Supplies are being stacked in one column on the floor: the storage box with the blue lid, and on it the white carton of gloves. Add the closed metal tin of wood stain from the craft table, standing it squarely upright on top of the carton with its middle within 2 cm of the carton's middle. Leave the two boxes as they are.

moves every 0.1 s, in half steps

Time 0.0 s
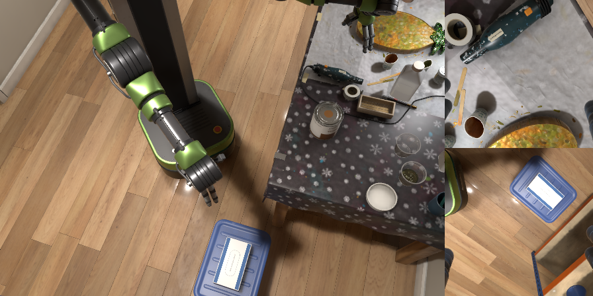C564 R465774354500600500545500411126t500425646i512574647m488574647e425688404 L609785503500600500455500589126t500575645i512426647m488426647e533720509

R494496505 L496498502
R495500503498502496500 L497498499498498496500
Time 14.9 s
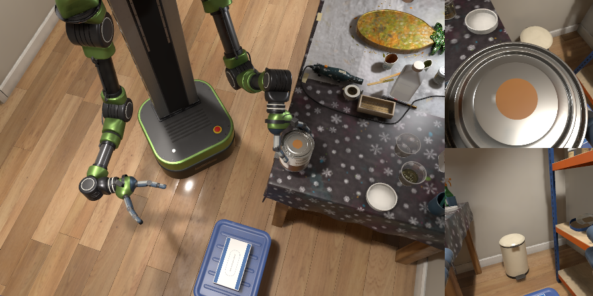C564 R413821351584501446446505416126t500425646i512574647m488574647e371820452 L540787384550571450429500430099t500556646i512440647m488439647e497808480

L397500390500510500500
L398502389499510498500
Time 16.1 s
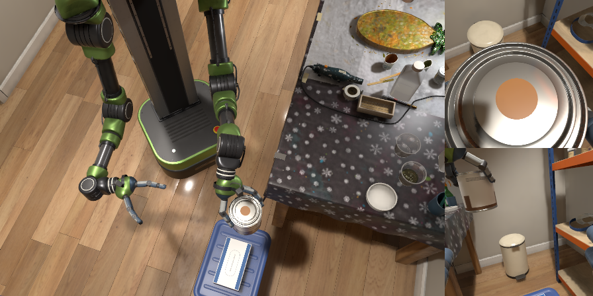C564 R413821351584501446446505416126t500425646i512574647m488574647e371820452 L495801332542571443419501442099t500556646i512440647m488439647e480793456

L420576412497512499500
L427586422498512501500
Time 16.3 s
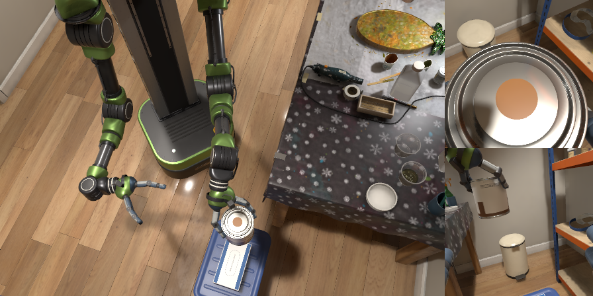C564 R413821351584501446446505416126t500425646i512574647m488574647e371820452 L489807325540571442417501444099t500556646i512440647m488439647e478790452

L441588437498512501500
L458582454498510501500
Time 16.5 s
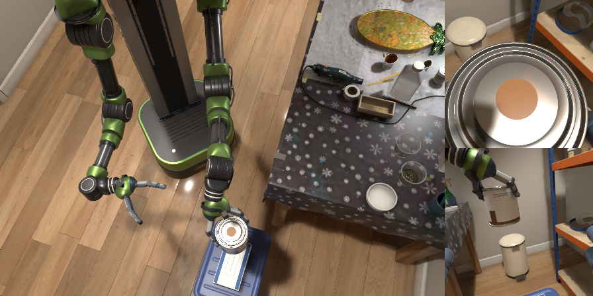C564 R413821351584501446446505416126t500425646i512574647m488574647e371820452 L484815320538571441415501447099t500556646i512440647m488439647e476786449

L474564473500508500500
L487546486
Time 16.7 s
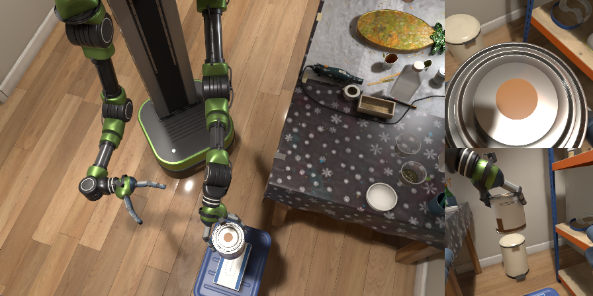C564 R413821351584501446446505416126t500425646i512574647m488574647e371820452 L482820317537571440414501448099t500556646i512440647m488439647e475783447

L496524495
L498508501498502501500
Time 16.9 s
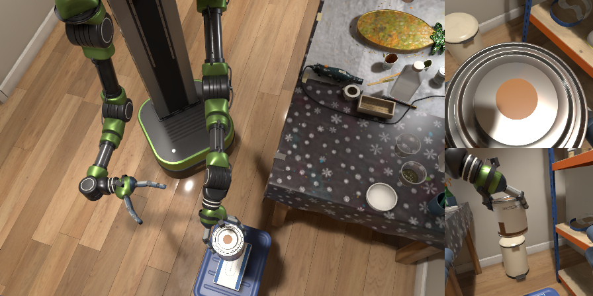C564 R413821351584501446446505416126t500425646i512574647m488574647e371820452 L481823317537571440414501449099t500556646i512440647m488439647e475782446

hold
hold
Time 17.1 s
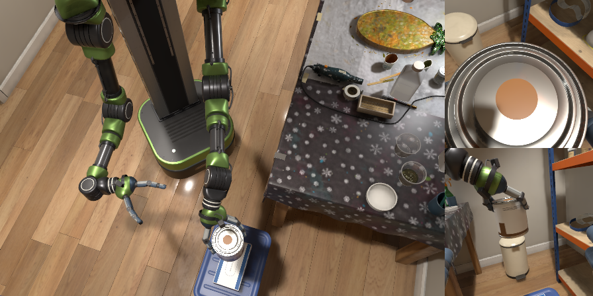C564 R413821351584501446446505416126t500425646i512574647m488574647e371820452 L481823316536571439414500449099t500556646i512440647m488439647e475782446

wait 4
L500490504
hold
hold
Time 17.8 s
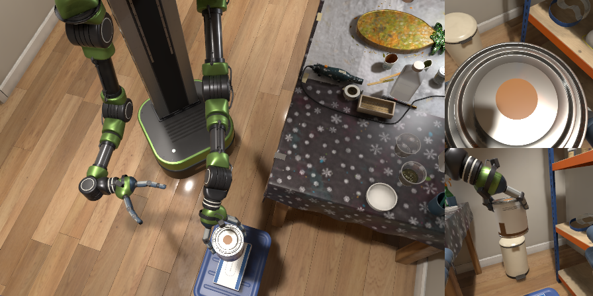C564 R413821351584501446446505416126t500425646i512574647m488574647e371820452 L481823316536571439414500449099t500556646i512440647m488439647e475782446

hold
R501504502e500506496 L500496504e500500496
R501512502e500514496 L500506504e500508496
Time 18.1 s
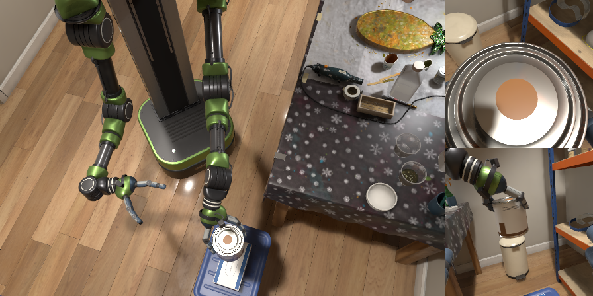C564 R413821351584501446446505416126t500425646i512574647m488574647e371820452 L481823316536571439414500449099t500556646i512440647m488439647e475782446

R502522504e500524496 L500516504e500520496
R502532504e501536497 L500528504e500530496
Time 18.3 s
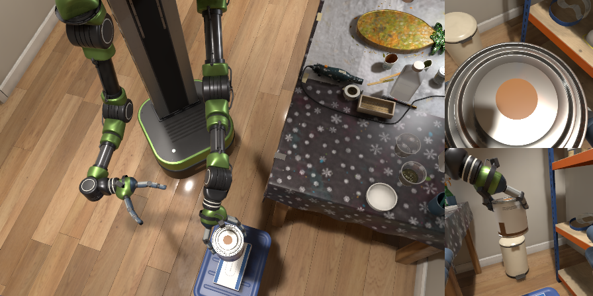C564 R413823351584501446446505416126t500425646i512574647m488574647e371821452 L481825316536571439414500449099t500556646i512440647m488439647e475783446

R500542504e501546497 L500536504e500540496
R499550503e501552497 L500546504e500548496
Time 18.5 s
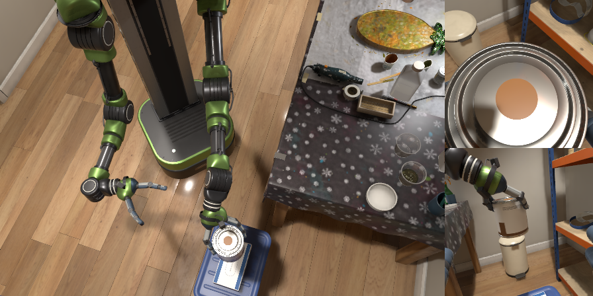C564 R413826351584501446446505416126t500425646i512574647m488574647e371824452 L481828316536571439414500449099t500556646i512440647m488439647e475786446

R499560503e500556496 L500554504e500552496
R499566503e500558496 L500560504e500552496
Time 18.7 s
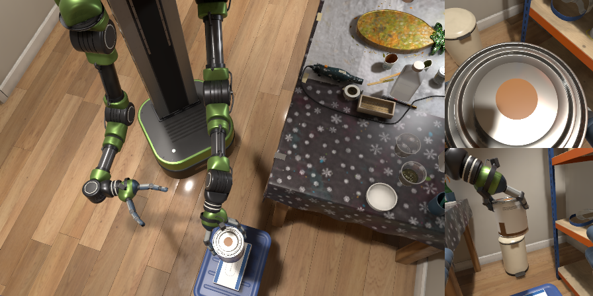C564 R413830351584501446446505416126t500425646i512574647m488574647e371828452 L481832316536571439414500449099t500556646i512440647m488439647e475790446

R501566502e500558496 L500558504e500552496
R502560504e501558497 L500554504e500552496
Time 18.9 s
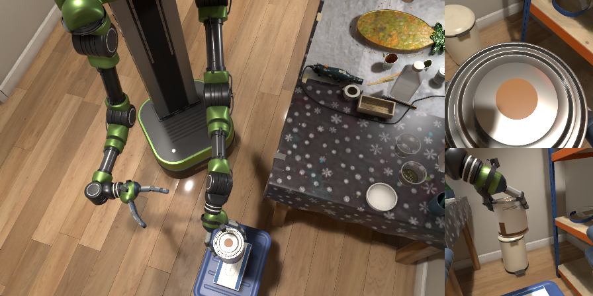C564 R413836351584501446446505416126t500425646i512574647m488574647e371833452 L481838316536571439414500449099t500556646i512440647m488439647e475795446

R502556504e501558497 L500550504e500552496
R500554504e501558497 L500550504e500552496
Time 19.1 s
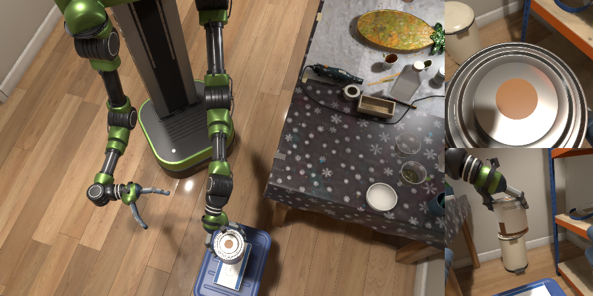C564 R413840351584501446446505416126t500425646i512574647m488574647e371837452 L481842316536571439414500449099t500556646i512440647m488439647e475799446

R499556503e501558497 L500550504e500554496
R499554503e500558496 L500548504e500554496
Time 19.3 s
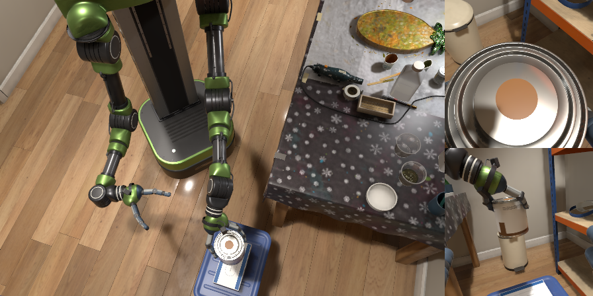C564 R413845351584501446446505416126t500425646i512574647m488574647e371841452 L482847316536571439414500449099t500556646i512440647m488439647e475803446

R501556502e500558496 L500550504e501554497
R501554502e501558497 L500548504e501554497
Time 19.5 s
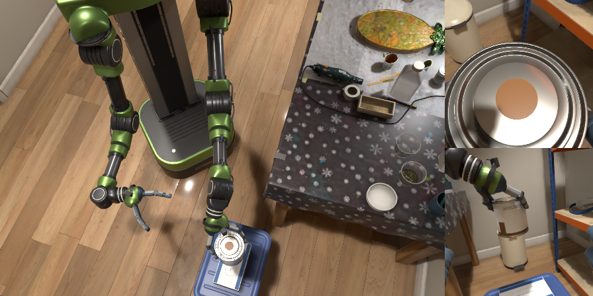C564 R413849351584501446446505416126t500425646i512574647m488574647e371846452 L482851316536571439414500449099t500556646i512440647m488439647e475808446

R501552502e501558497 L500548504e501554497
R501554502e501558497 L500552504e500554496
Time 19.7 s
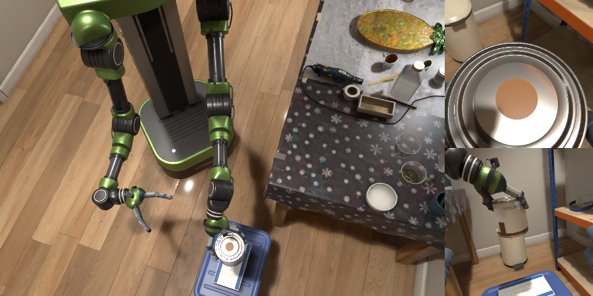C564 R413854351584501446446505416126t500425646i512574647m488574647e371850452 L482855316536571439414500449099t500556646i512440647m488439647e475812446

R499554503e499558498 L499550503e500554496
R500556504e499558498 L499550503e500554496
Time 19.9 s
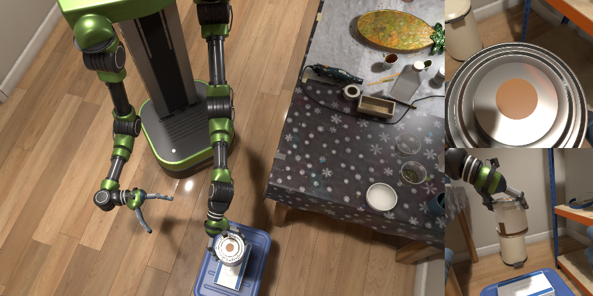C564 R413858351584501446446505416126t500425646i512574647m488574647e371855452 L482860316536571439414500449099t500556646i512440647m488439647e475817446

R500554504e499558498 L499548503e501554497
R502556504e501558497 L500550504e499554498
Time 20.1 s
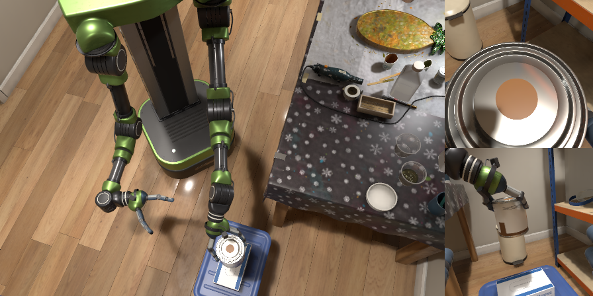C564 R413862351584501446446505416126t500425646i512574647m488574647e371859452 L481864316536571439414500449099t500556646i512440647m488439647e475821446

R501556502e501558497 L500552504e499554498
R501556502e500558496 L500550504e499556498
